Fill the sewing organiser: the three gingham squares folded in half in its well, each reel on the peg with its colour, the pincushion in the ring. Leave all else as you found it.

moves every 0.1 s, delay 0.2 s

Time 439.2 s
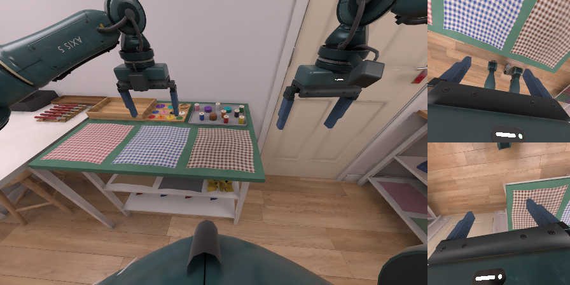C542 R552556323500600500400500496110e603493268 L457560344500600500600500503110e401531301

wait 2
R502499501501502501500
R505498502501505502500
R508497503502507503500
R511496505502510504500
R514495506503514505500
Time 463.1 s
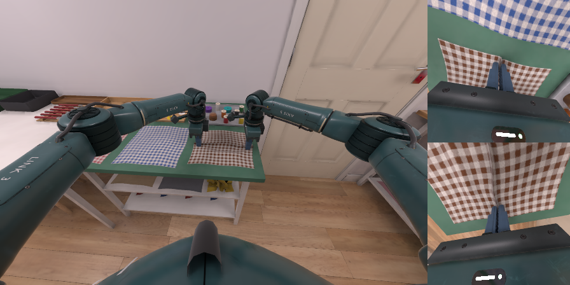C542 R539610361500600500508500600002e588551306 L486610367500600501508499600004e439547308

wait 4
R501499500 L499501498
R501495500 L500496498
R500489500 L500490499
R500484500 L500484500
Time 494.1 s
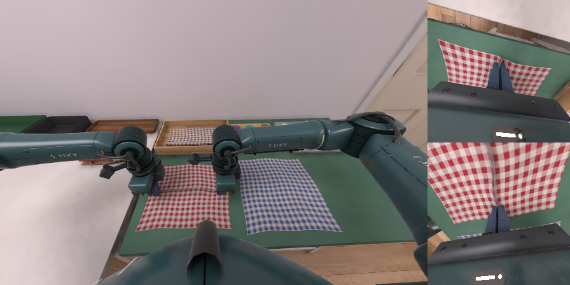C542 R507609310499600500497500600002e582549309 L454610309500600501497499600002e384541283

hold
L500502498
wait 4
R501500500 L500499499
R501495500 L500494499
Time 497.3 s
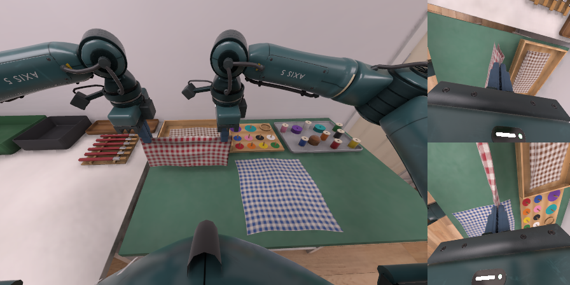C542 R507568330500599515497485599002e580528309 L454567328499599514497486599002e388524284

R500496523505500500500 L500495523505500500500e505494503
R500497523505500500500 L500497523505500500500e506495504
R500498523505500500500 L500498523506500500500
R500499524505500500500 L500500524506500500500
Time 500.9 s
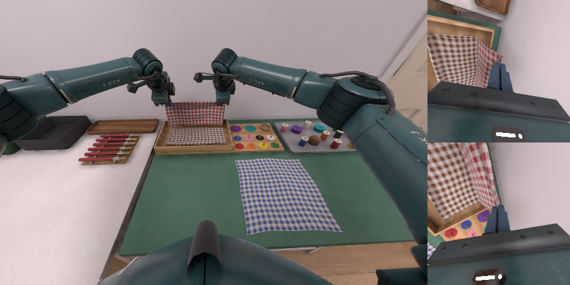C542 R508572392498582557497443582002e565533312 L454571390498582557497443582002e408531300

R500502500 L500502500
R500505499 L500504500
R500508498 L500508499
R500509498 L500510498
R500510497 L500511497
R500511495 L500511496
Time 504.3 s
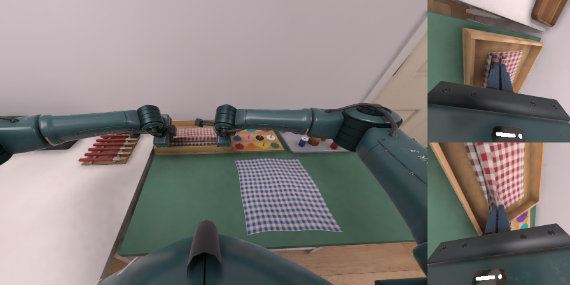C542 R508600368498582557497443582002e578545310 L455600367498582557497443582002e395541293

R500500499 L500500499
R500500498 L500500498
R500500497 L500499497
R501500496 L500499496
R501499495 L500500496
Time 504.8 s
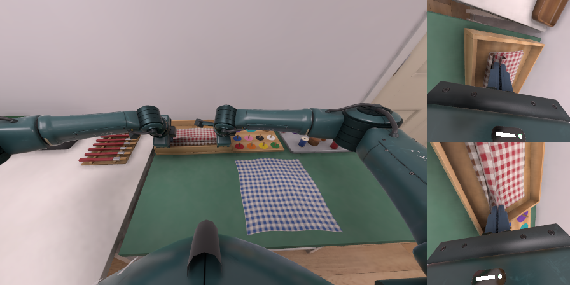C542 R508600368498582557497443582002e578545310 L455600366498582557497443582002e395541292

R500499496e501495500 L500500496
R500499497 L500500496
R499500497
L500499499
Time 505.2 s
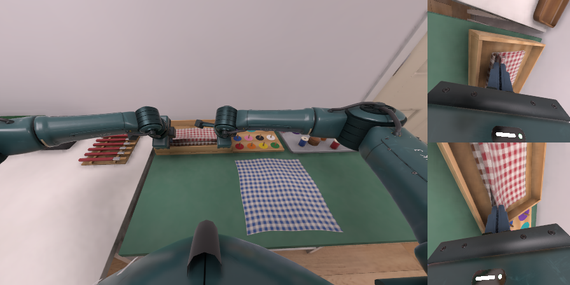C542 R508600366498582558498442582002e579544310 L455600364498582557497443582002e394541292

hold
R500500500
hold
R500500500500500500516 L500500500500500500516
hold
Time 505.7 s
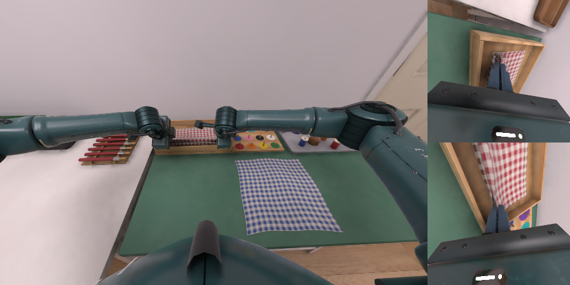C542 R508600365498582557497443582002e579544310 L455600364498582557497443582002e393541292

hold
hold
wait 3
R500498499 L500498498
R500495497 L501496497
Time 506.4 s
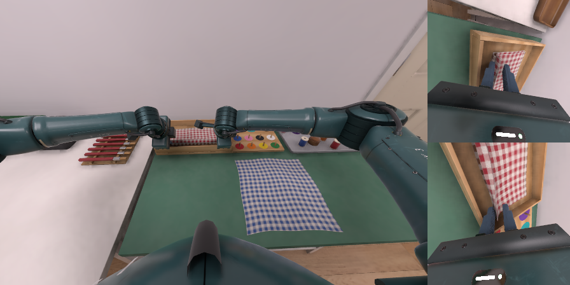C542 R508600365498582557497443582018e579544310 L455600364498582557497443582018e393541292

R501492495 L501493495
R501491493 L500490494
R500489492 L500488493
R500487492 L500488491
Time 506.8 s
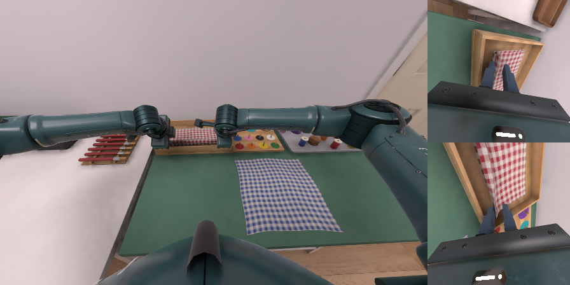C542 R508597363498582557498443582018e580543310 L455597362498582557498443582018e393540291

R501487492 L500488491
R501488492 L501488492
R500489492 L501489492
R500490493 L500490493e497493497
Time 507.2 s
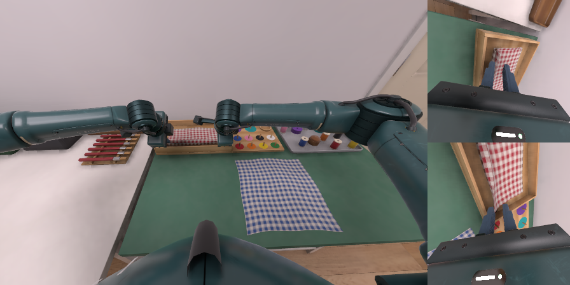C542 R508592360498582557497442582018e581540309 L455592358498582557497443582018e391538290

R500493494 L500492495e497492497
R500495496 L500495496
R500497498 L500498498
hold
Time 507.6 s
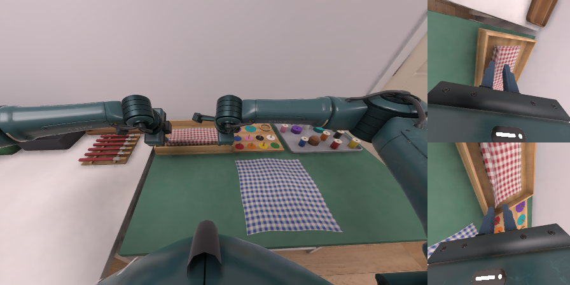C542 R508588357498582557497443582018e582538309 L455588355498582557497443582018e390535288

hold
hold
R506501497499500500533 L506500497499500500533
R513501494497500500500 L513501493497500500500
R520501491495500500500 L521501490496500500500
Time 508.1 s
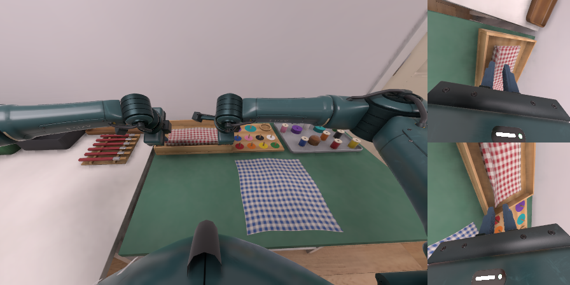C542 R508587356498582557497443582018e582538309 L455587355498582557497443582018e390535288

R525501487494500500500 L525501488494500500500
R530502484493500499500 L530502485493500499500
R533502483492501499500 L533501483493500499500
R533502483492501500500 L533502482492500500500
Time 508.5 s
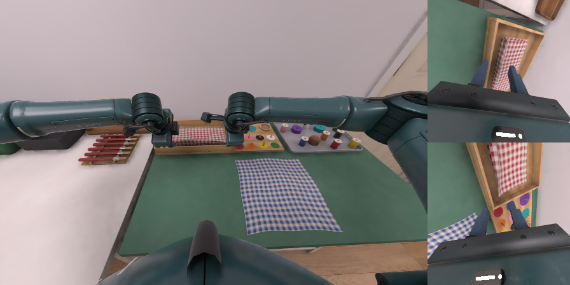C542 R517588352498585552497448585049e590538306 L463588351498586552498448586047e395534292

R533502483492500500500 L533502483492500500500
R534502483492500500500 L534502483492500500500
R534502483492500499500 L534502483492500500500
R533502483492500499500 L534502483492500499500
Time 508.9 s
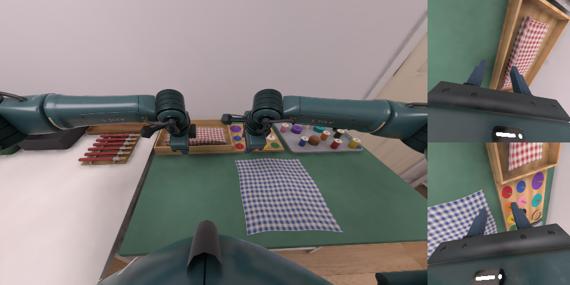C542 R531589345498591542497458591051e603538298 L478589343498591541497459591051e406533299

R533501483492500500500 L534501483493500499500e528498510
R533501482492500500500 L533501483493500500500e530497509
R534502482491500499500 L533502482492500500500
R534503482491500499500 L534503482492500499500
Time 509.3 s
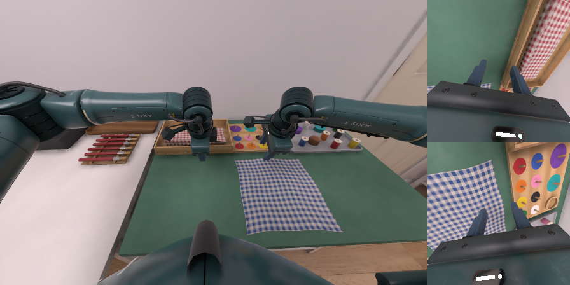C542 R546589337499595531497469595051e614538288 L493589335499595530497470595051e419533305

R533504482492500500500 L533504482492500499500
R532507481492500500500 L532506481492501499500
R530510480492501499500 L530510481493500500500
R528514480492501499500 L528514481493500500500
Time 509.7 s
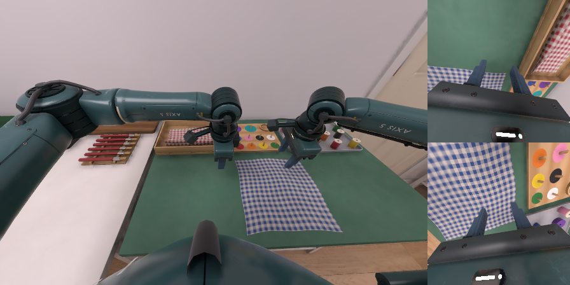C542 R561591329499598519497481598051e623539276 L508591327499598518497482598051e433534308

R526517480493500500500 L526517480493500499500
R523518481493500500500 L523518481494500499500
R520517483494500500500 L520517484495500500500
R515513487496500500500 L515513488496500500500
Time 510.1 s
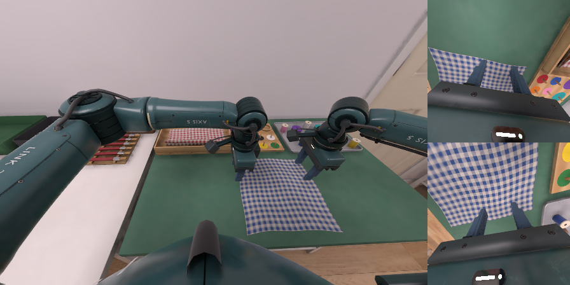C542 R574596320499600508497492600051e629541265 L520596318499600507497493600051e445539309

R510509491497500499500 L510510491497500499500
R505505495498500499500 L505505495498500499500
hold
hold
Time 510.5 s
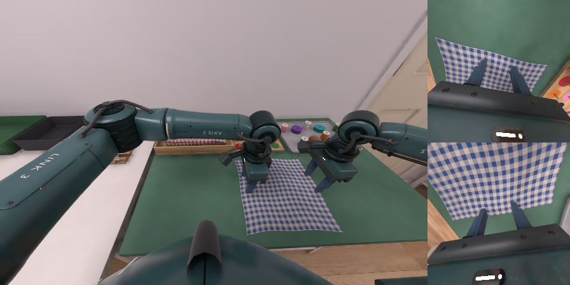C542 R580602314500600501497499600051e631542258 L527602312500600501497499600051e452543308

hold
R500502500 L500502500
R501504500 L501503500
R501507500 L501505500
R501509500 L501507499
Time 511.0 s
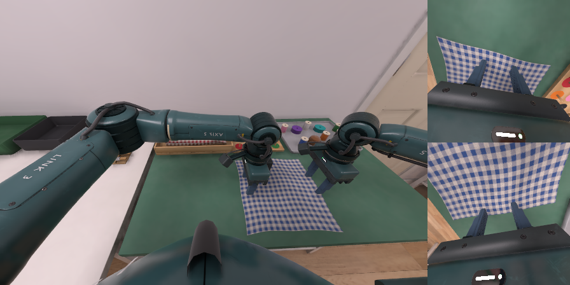C542 R581603313500600500497500600051e631542258 L528603312500600500497500600051e452544308

R501510500 L501508499
R502509500 L502507499
R501507500 L502506499
R501506500 L501504499
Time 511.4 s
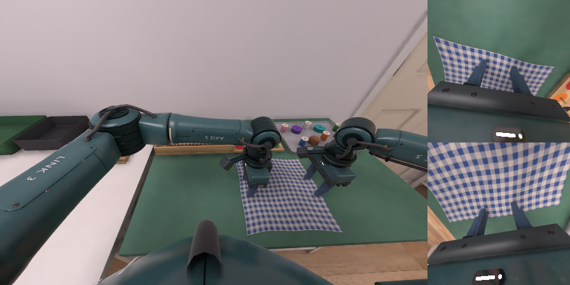C542 R582607313500600500497500600051e631543258 L528606312500600500497500600051e453545308

hold
hold
L500500500
hold
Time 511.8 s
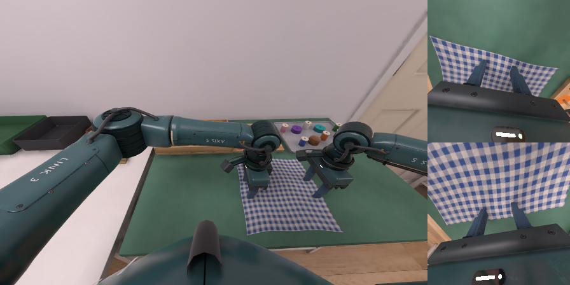C542 R582609313500600500497500600051e631543258 L529608311500600500497500600051e453546308

R500500500
R500501500
R500502500
R500503500
R500503500
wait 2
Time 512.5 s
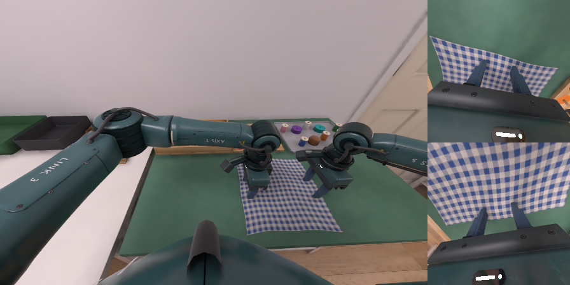C542 R582610313500600500497500600051e631543258 L529608311500600500497500600051e453546308

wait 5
R500503500500500501490
R500503500500500501490
R500503500499500500490
R500502500500500500490
R500503499500500500490
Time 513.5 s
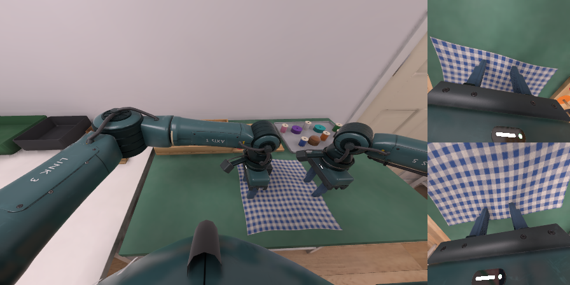C542 R582610313500600500497500600042e631543258 L529608311500600500497500600051e453546308

R500503499500500500490
R500503500499500500490
R500502500499500500490
R500503500500500500491
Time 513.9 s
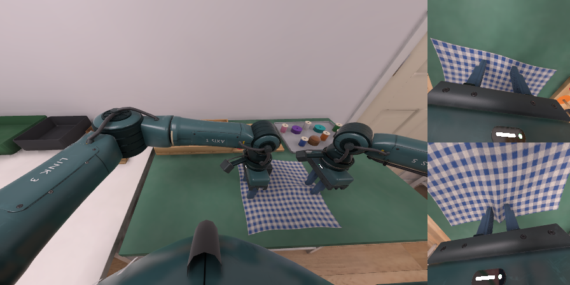C542 R582610313500600500497500600023e631543258 L529608311500600500497500600051e453546308

R500503499500500500494
hold
R500503499500500500495
hold
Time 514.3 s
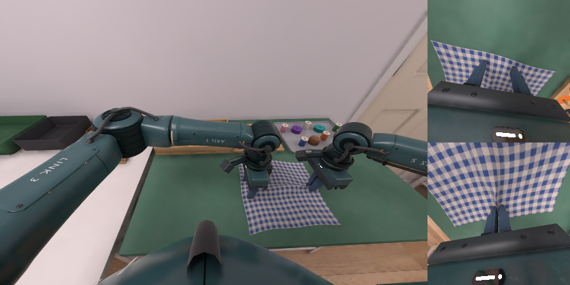C542 R582610313500600500497500600004e631544258 L529608311500600500497500600051e453546308

hold
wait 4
L500502500
L500504500
L501505500
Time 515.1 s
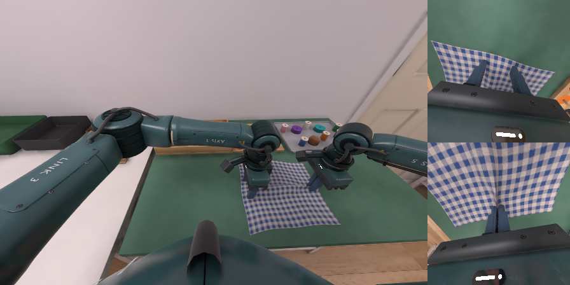C542 R582610313500600501497499600002e631544258 L529608311500600500497500600051e453546308

L501505500
L500504500
hold
L500502500
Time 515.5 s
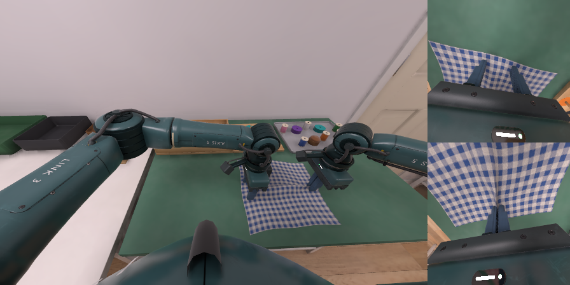C542 R582610313500600501497499600002e631544258 L529609311500600500497500600051e454547308

hold
hold
hold
L500503500
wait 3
L500502500500500500490
L500502500500500500490
L500503500500500500490
L500503501500500500490
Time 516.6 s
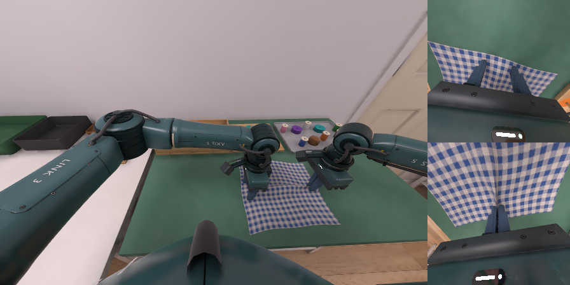C542 R582610313500600501497499600002e631544258 L529610311500600500497500600048e454547308

L500502501500500500490
L500502500500500501490
L499503500500500501490
L500503500500500500490
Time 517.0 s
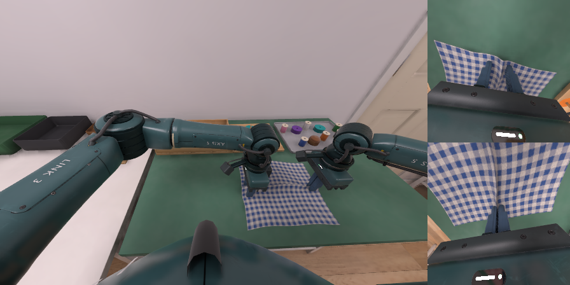C542 R582610313500600501497499600002e631544258 L529610311500600500497500600029e454547308

L500502500500500500490
L500502500500500500494
L499503500500500500495
hold
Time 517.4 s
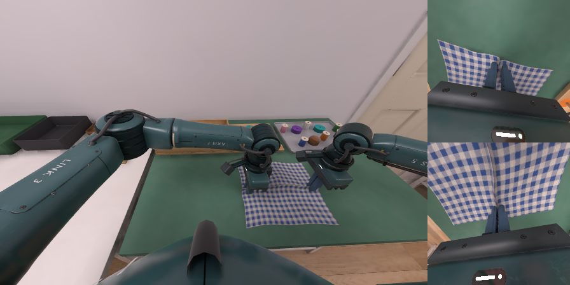C542 R582610313500600501497499600002e631544258 L529610311500600500497500600010e454547308

L500502500
hold
hold
L499503500
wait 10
L500502500
hold
L499503500
hold
R500503500
hold
hold
hold
hold
